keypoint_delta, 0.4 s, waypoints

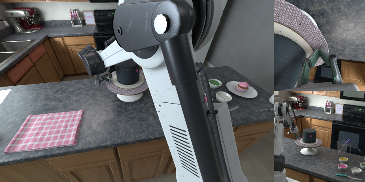R -185 472 665, 19 89 42, -95 28 -16, 0. Base. Camera 614, 0 65 76, 100 0 0

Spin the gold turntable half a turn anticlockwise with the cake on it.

R543501448484505499475503495 B500500500
